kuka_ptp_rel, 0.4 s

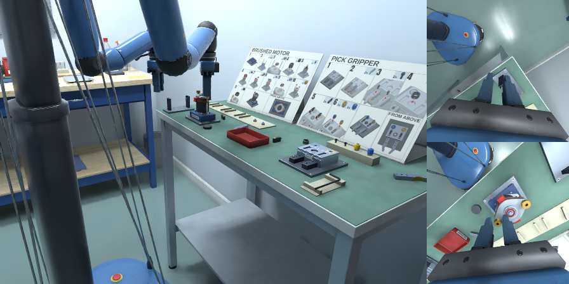R joints -32 20 88 0 -108 68, 483 33 121, 0 0 -100, 60 80 0, 23. L joints 11 0 112 0 -112 -69, 421 279 106, 0 0 -100, 85 53 0, 23. Torso joints 843. Base. Camera -318 -892 380, 63 69 -36, 74 -67 1

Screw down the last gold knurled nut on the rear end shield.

R: PTP_REL {A1 0.12, A2 -0.21, A3 0.38, A4 0.08, A5 0.07, A6 -51.43}
